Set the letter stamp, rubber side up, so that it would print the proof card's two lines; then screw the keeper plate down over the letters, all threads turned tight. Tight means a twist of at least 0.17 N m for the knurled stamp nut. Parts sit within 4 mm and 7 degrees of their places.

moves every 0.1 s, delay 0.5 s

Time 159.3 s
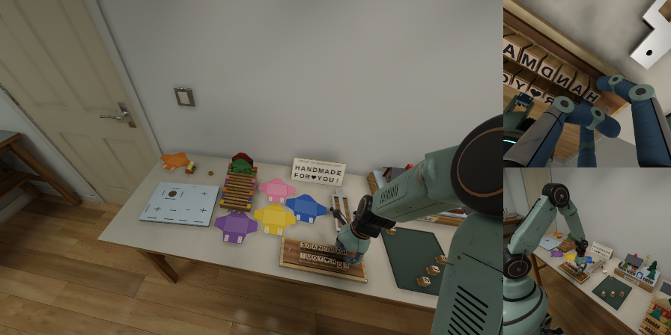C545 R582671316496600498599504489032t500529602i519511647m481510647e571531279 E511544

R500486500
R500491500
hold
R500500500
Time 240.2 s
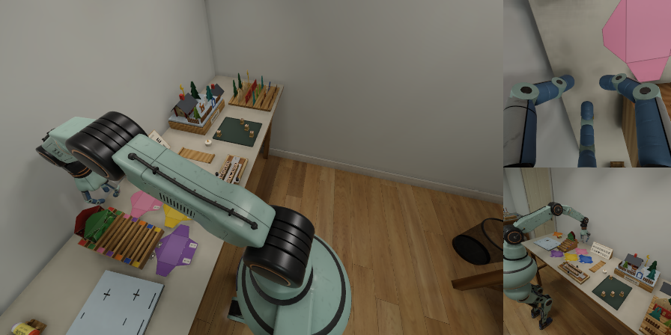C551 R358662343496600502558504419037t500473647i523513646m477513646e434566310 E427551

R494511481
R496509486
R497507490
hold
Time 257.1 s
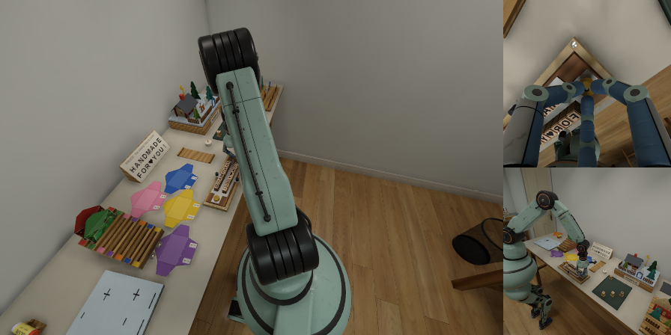C551 R484668404500600500597500477011t500487643i513506644m487508644e491539348 E427551

hold
hold
hold
R500500500t500503499i493496496m507496496
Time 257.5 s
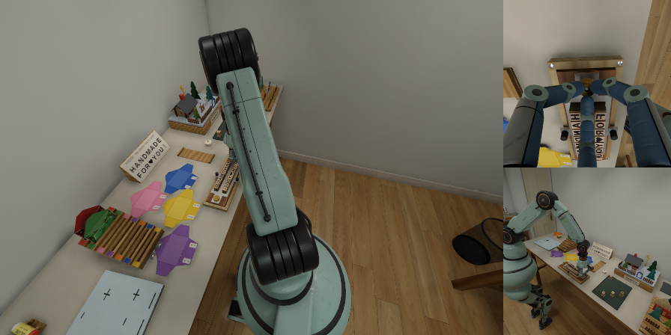C551 R484668404500600500549500413011t500487643i512506644m487507644e491539348 E427551

R500499500500496500500t500498501i498499499m502499499
R500499500500477500500t500493503i504503502m497502502
R499499500500456500500t500492503i506504503m495503503
R499500500500446500500t500492503i507504503m494504503
R500500500500444499500t500496501i504502501
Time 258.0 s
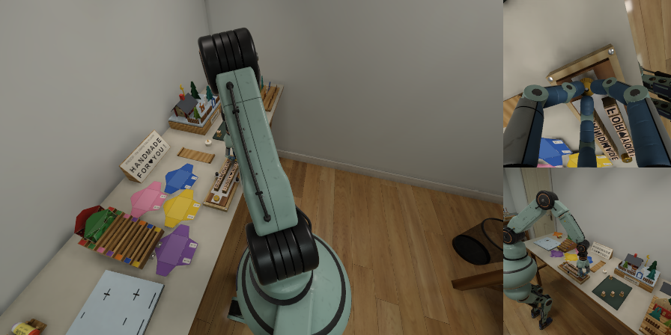C551 R484668404500600500531500405011t500487643i512506644m487507644e491539348 E427551

R501500500500444499500t500499500m499501500
R500500500500444500500
R500500500500444500500
R500500500500444500500
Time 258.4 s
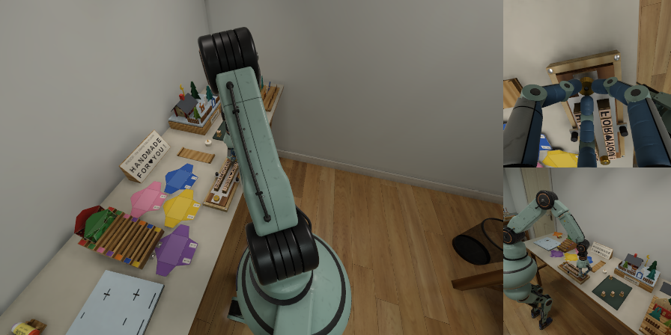C551 R484667404500600500569500427021t500481646i516509646m484509646e491538347 E427551

R500500500500444500500
R500500500500444500500
R500500500500444499500
R500500501500444499500
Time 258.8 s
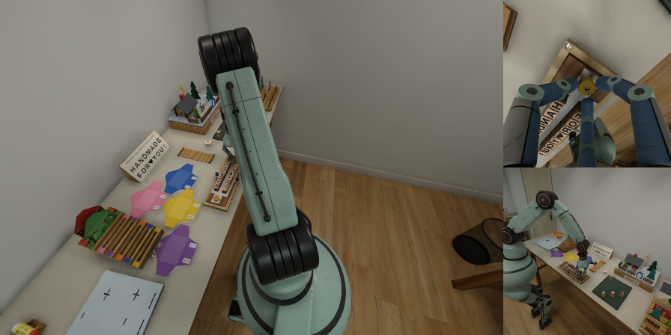C551 R484667404500600500600500502026t500479647i519510647m482510647e491538347 E427551

R500500500500444500500
R500501500500445500500
R500500500500444499500
R500500500500444499500
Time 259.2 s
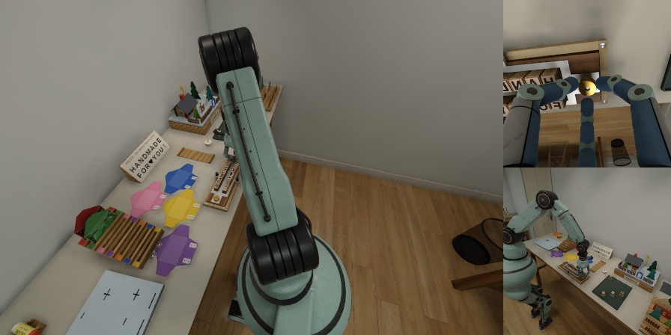C551 R484667404500600500565500576026t500479647i519510647m482510647e491538347 E427551

R500500500500444500500
R500500500500444500500
R500500500500444499500
R500500500500445499500
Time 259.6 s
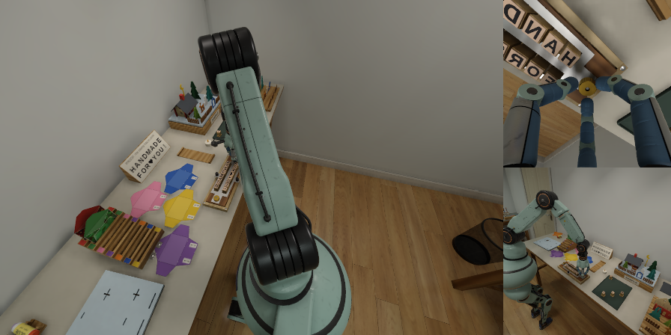C551 R484668404500600500488500599026t500479647i519510647m482510647e491539347 E427551

R500500500500444500500
R500500500500444500500
R500500500500445499500
R500500500500445499500
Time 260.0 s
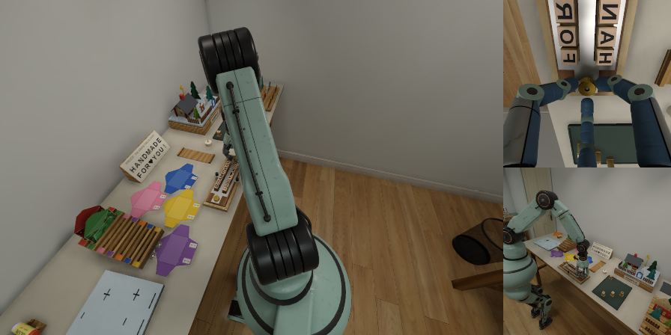C551 R484667404500600500418500558026t500479647i519510647m482510647e491538347 E427551

R500500500500444500500
R500500500500444500500
R500500500500444500500
R500500500500448500500
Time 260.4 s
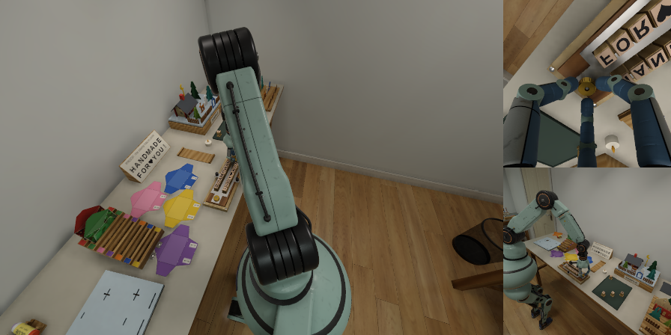C551 R484667404500600500403500477026t500479647i519510647m482510647e491539347 E427551

R500500500500468500500
R500500500500488500500
hold
hold
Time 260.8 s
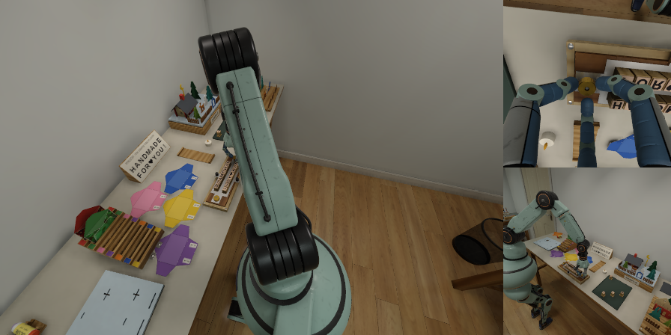C551 R484667404500600500451500413026t500479647i519510647m482510647e491539347 E427551

R501502500t500505500i495498500m504497500
R501503500500504500500
R500502500500523500500t500505500i495498500m504497500
R500501500500544500500t500499500m500500499
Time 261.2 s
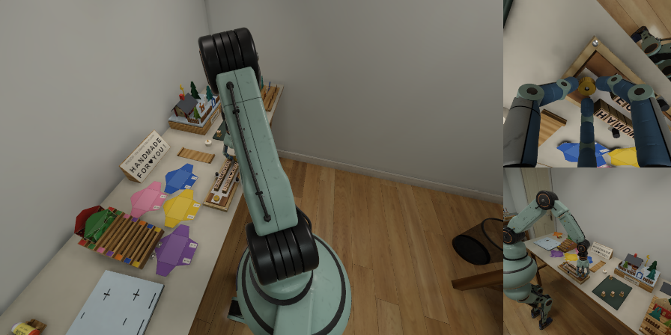C551 R484667404500600500489500401026t500479647i519510647m482510647e491539347 E427551

R500501500500554500500t500504498i494497497m505496497
R500501500500557500500t500506497i492496496m507495496
R500500500500556500500
R500500500500556500500m506495497
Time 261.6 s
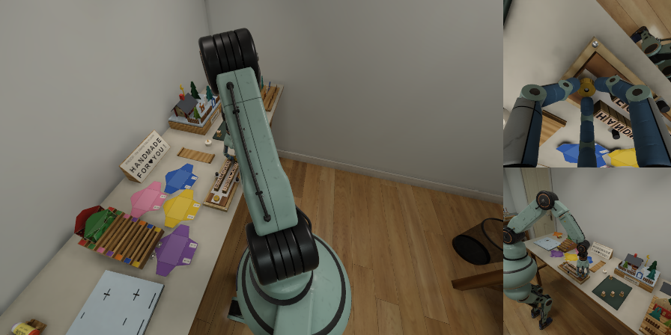C551 R484668404500600500482500402020t500482647i515509647m484509647e491539348 E427551

R500501500500556500500
R500502500500556500500
R500502500500555501500m505496498
R500502500500556501500
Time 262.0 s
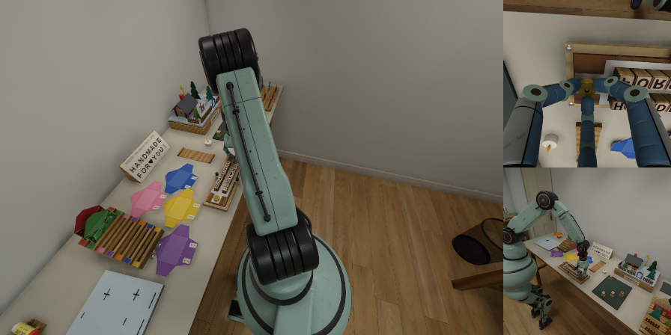C551 R484668404500600500417500444018t500483646i514508647m486509646e491539348 E427551

R501502500499556501500
R501502500499556500500
R501502500500556500500i494497497
R500502499500556500500t500503499i493497497m506496497
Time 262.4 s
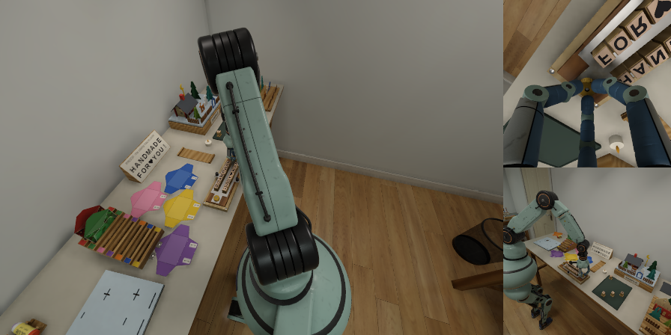C551 R484668404500600500403500524013t500486645i513507646m487508645e491539347 E427551

R500502499500555501500t500504498i492497496m507495496
R501502499500555501500t500504498i491496495m508494495
R501502499500556500500t500504498i490495495m509494495
R500502499499556500500t500505498i489495494m510493494
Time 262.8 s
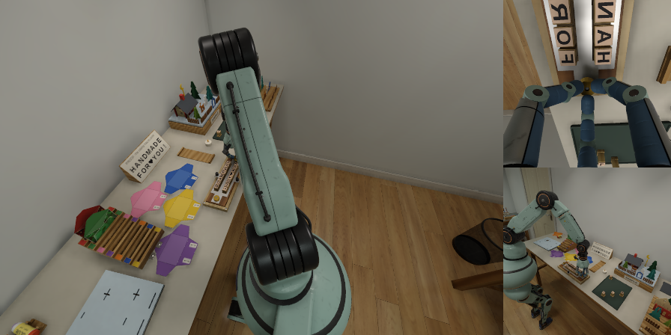C551 R484668404500600500453500588012t500487645i513506646m488508645e491539348 E427551

R500502499499556501500t500506498i488495494
R500502499500555501500
R500502500500555500500
R500502500500556500500
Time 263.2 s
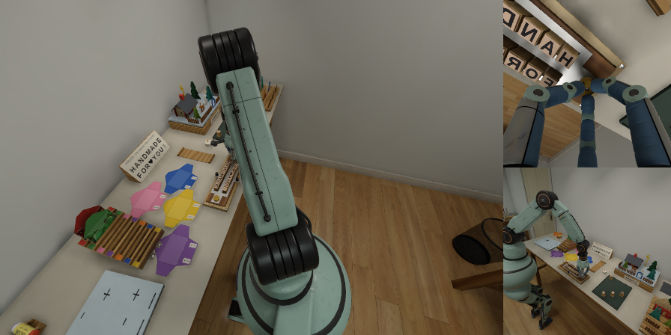C551 R484668404500600501533499594011t500488644i513506646m489508645e491539347 E427551

R500502500500556500500
R500502500500556500500
R500502500500557500500
R500502500500556500500
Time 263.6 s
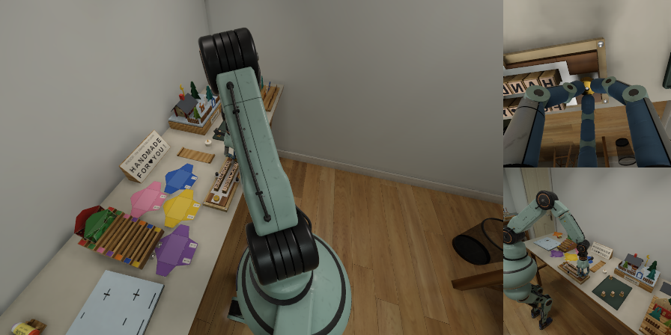C551 R484668404500600500592500539011t500488645i513506646m488508645e491539348 E427551

R500502500500556500500
R500502500500552500500
R500502500500533500500
hold
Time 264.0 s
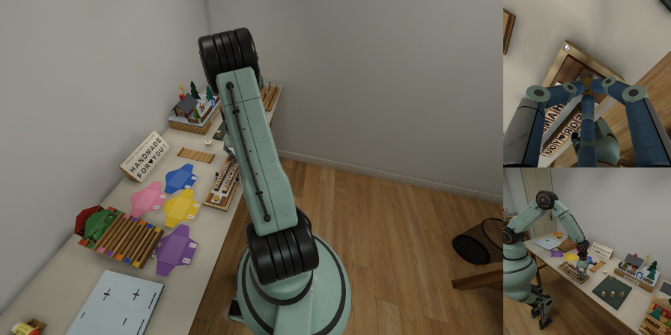C551 R484668404500600500591500458011t500488645i513506646m488508645e491539348 E427551

R500502500499502500500
hold
hold
R500501500t500506497
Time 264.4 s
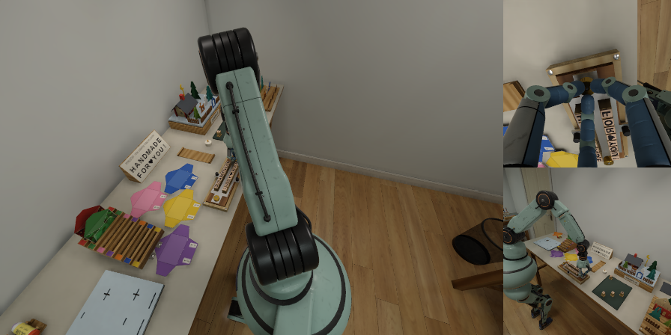C551 R484668404500600501536500407011t500488645i513506646m488508645e491539347 E427551

R500500500500496500500t500503499i492497496m507495496
R500499500500476500500t500497500i499501499m500499499
R500499500500455500500t500492502i505504501m495502501
R500500500500446500500t500492502i506504501m494504501
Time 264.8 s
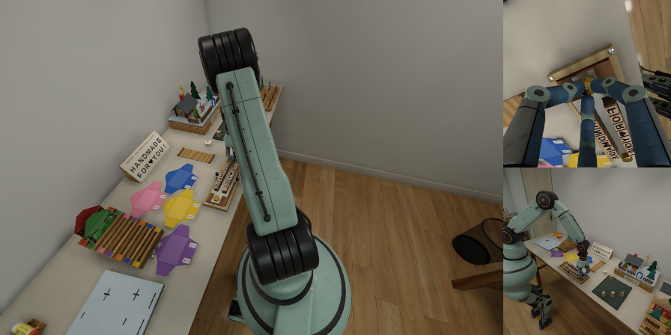C551 R484668404500600500531500405011t500488645i513506646m488508645e491539348 E427551

R500500500500445500500
R500500500500445500500m498502501
R500500500500444499500
R500500500500444499500
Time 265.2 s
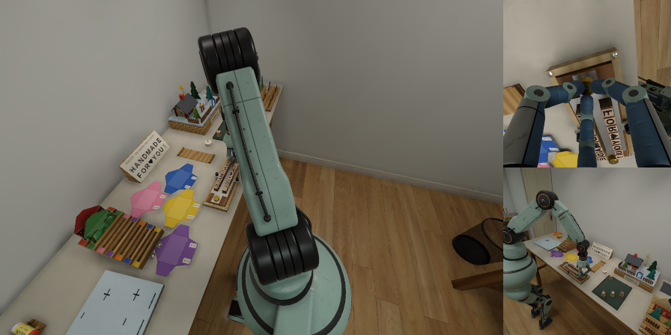C551 R484667404500600500561500421013t500485645i512507645m487507645e491538347 E427551

R500500500500444500500
R500500500500444500500
R501500500500444500500
R500500500500444500500
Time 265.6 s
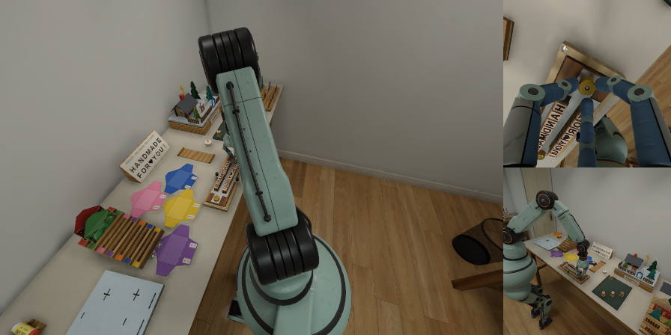C551 R484667404500600500600500492025t500480647i518510646m482510647e491539347 E427551

R500500500500444500500
R500500500500444500500
R500500500500444499500
R500500500500444499500
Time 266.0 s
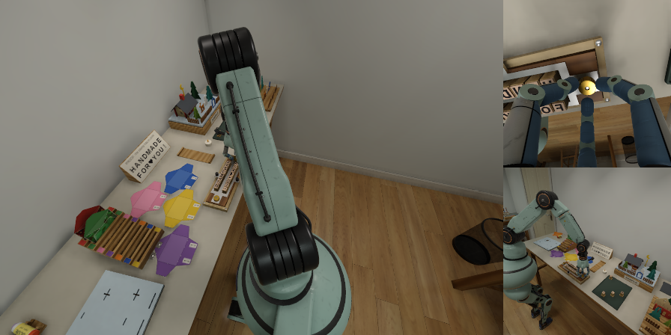C551 R484667404500600500573500568025t500479647i518511646m483510647e491538347 E427551

R500500500500445500500
R500500500500445500500
R500500500500445499500
R500500500500444499500
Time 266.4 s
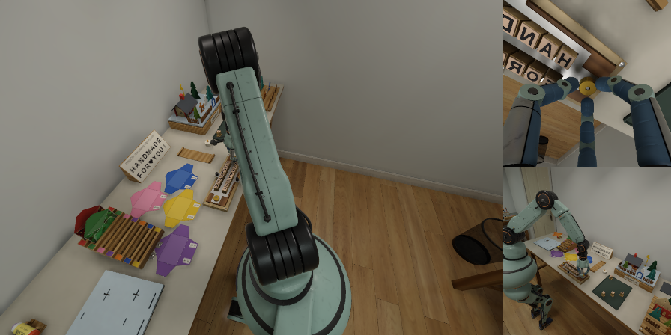C551 R484667404500600500498500600025t500479647i518511646m483510647e491538347 E427551

R500500500500444500500
R500500500500444500500
R500500500500444499500
R500500500500444499500
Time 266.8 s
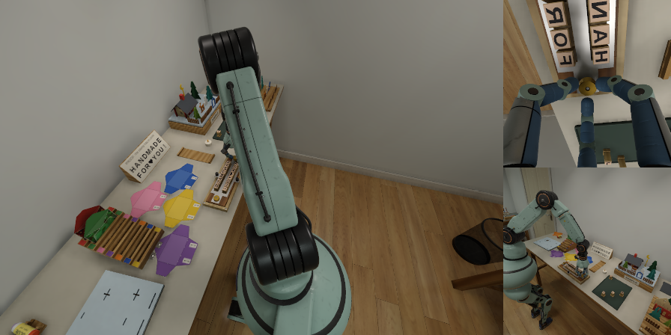C551 R484667404500600500425500566025t500479647i518511646m483510647e491538347 E427551

R500501500500445500500
R500501500500445500500
R500500500500445500500
R500500500500444499500
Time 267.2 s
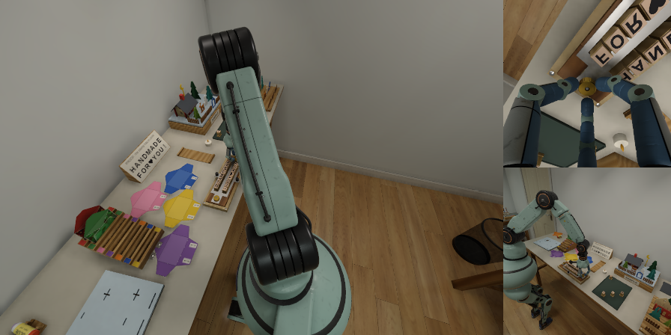C551 R484667404500600500401500488025t500479647i518511646m483510647e491538347 E427551

R500500500500448499500
R500500500500467500500
hold
hold
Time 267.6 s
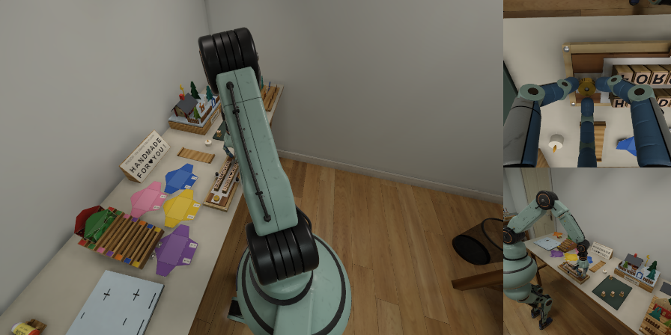C551 R484668404500600500442500418025t500479647i518511646m483510647e491539347 E427551

hold
R500501500t500505500i496498500m504497500
R500502500500504500500
R500502500500523500500t500505500i496498500m505497500
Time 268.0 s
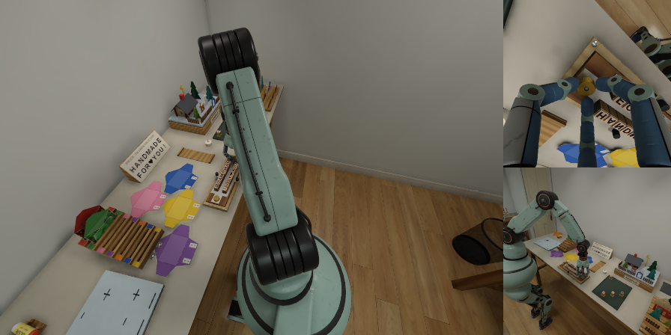C551 R484668404500600500489500401025t500479647i518511646m483510647e491539347 E427551

R500501500500544500500t500500499i496497500m501500500
R500501500500554500500t500502499i499499500m502498499
R500501500500556500500t500506497i494497497m507494496
R500501500500557501500i493498496m508493495
R500501500500556501500m507493496
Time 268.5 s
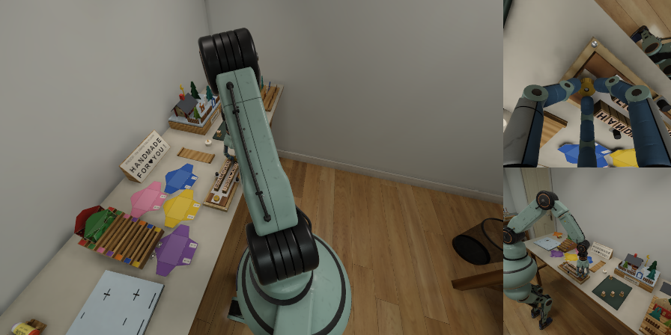C551 R484668404500600500474500403018t500483647i515509647m485510647e491539348 E427551

R501502500500556500500t500504499i495498498m505495497
R501502500500556500500t500504499i494497497m506495497
R501502500499556500500i493497497m507494496
R501502500499556501500t500504498i492496496m508493495
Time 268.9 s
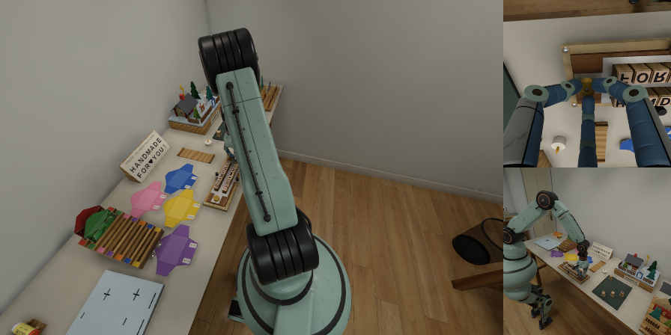C551 R484668404500600500412500452013t500486645i513507646m488509646e491539348 E427551

R501502500500556501500t500505498i491495495m509493495
R501502500500556500500t500506497i490495494m510492494
R500502500500556500500i488494494m511491493
R500502500500556500500
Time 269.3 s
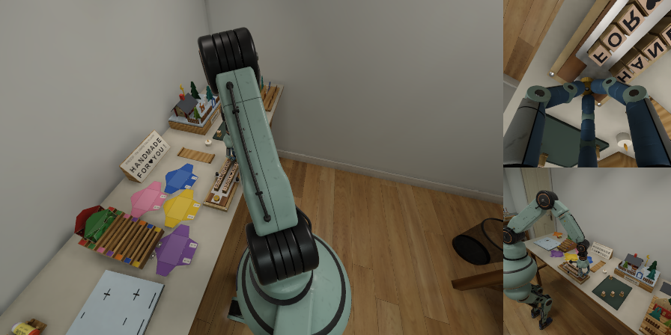C551 R484668404500600500406500533011t500488645i513507646m488509646e491539348 E427551

R501502499500556501500
R501502499500557501500
R501502499500556500500
R501502500500556500500
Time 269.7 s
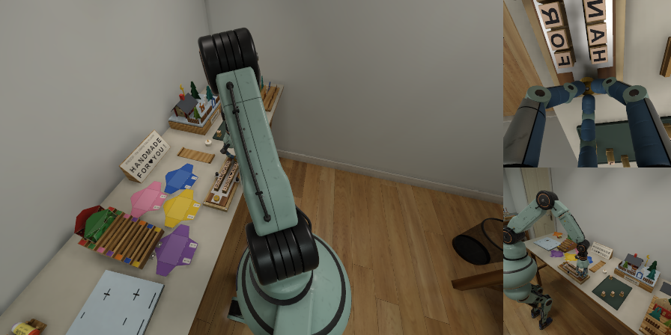C551 R484668404500600500461500592011t500488645i513507646m489509646e491539348 E427551

R501502500500555500500
R501502499500556501500
R500502499500557501500
R500502499499557500500
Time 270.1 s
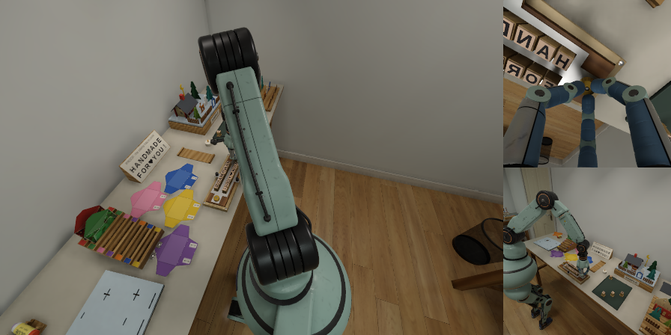C551 R484668404500600500543500590011t500488645i513506646m489509646e491539347 E427551

R500502499499556500500
R500502499500556500500
R500502500500556500500
R500502500500556500500
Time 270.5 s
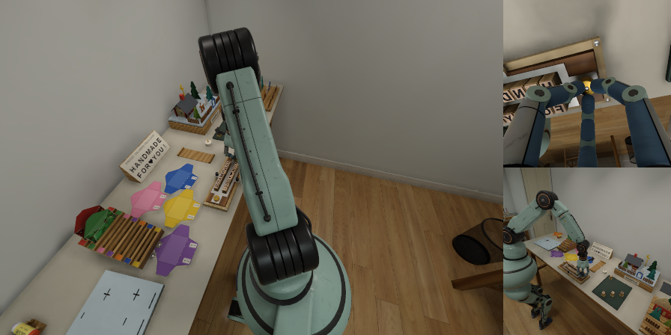C551 R484668404500600501596500529011t500488645i513506646m489508646e491539347 E427551

R500502500500555500500
R500502500500552500500
R500502500500533500500
R500502500500512500500
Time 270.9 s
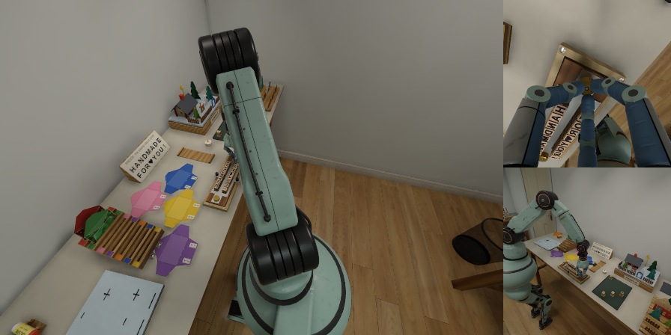C551 R484668404500600500585500448011t500488645i513506646m488508646e491539348 E427551

hold
hold
R500500500t500506497i490495494m511493494
R500499500499496500500t500501499i496499497m504497497
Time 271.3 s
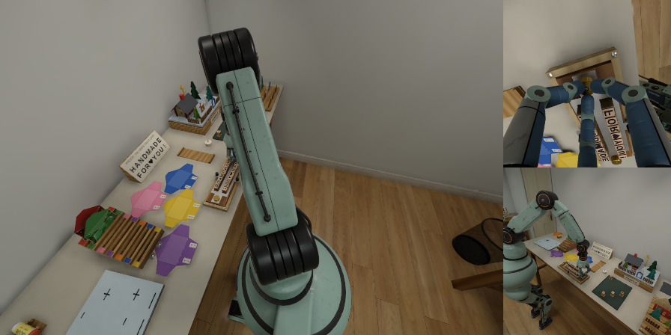C551 R484668404500600500533500406011t500488645i512506646m488508646e491539348 E427551

R500499500500477500500t500495501i502502500m497501500
R500499500500457500500t500493502i505504502m495503501
R500499500500446500500t500492502i507504502m494504501
R500500500500445500500t500496501i504502501m496502501
R500500500500444500500
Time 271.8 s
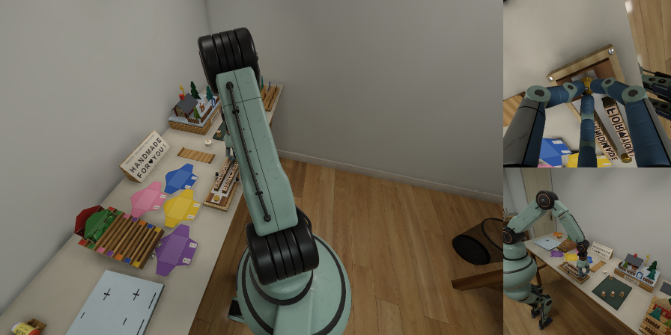C551 R484668404500600500532500405011t500488645i512506646m488507646e491539347 E427551

R500500500500444499500
R501500500500445499500
R500501500500444500500
R500500500500444500500
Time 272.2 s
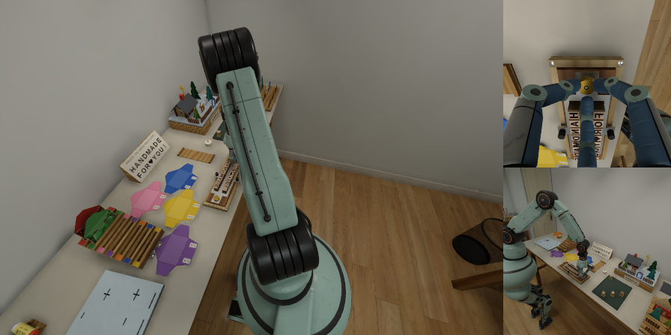C551 R484667404500600500582500443023t500480647i517510647m483510646e491538347 E427551

R500500500500445500500
R500500500500445500500
R500500500500444500500
R500500500500444500500
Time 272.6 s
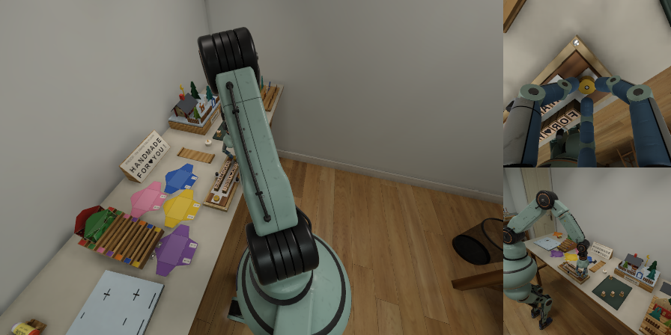C551 R484667404500600500597500523024t500480647i517510647m482510647e491538347 E427551

R500500500500444499500
R500500500500444499500
R500500500500444500500
R500500500500444500500
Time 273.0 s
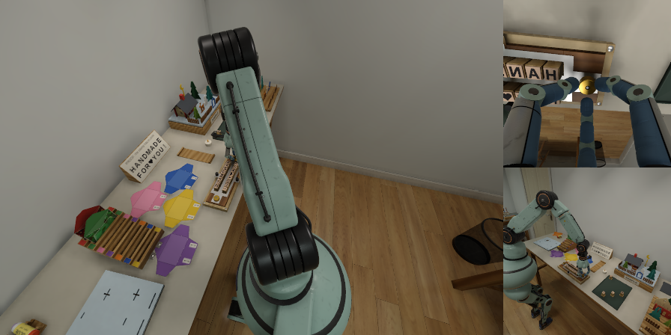C551 R484667404500600500548500587024t500480647i517510647m482510647e491538347 E427551

R500500500500445499500
R500500500500444499500
R500500500500444500500
R500500500500444500500
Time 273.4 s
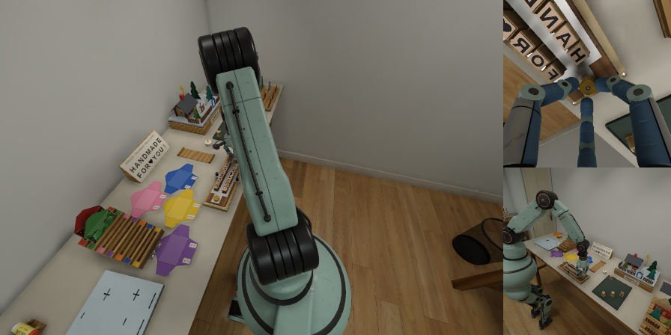C551 R484667404500600500467500595024t500480647i517510647m482510647e491538347 E427551

R500500500500444499500
R500500500500444499500
R500501500500444500500
R500500500500444500500
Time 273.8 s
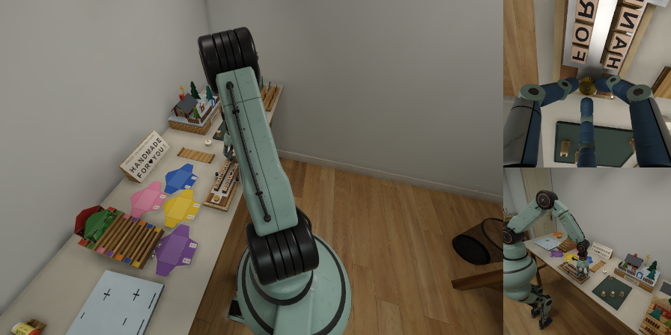C551 R484667404500600500408500539024t500480647i517510647m482510647e491538347 E427551

R500500500500445500500
R500500500500445500500
R500500500500448499500
R500500500501468499500
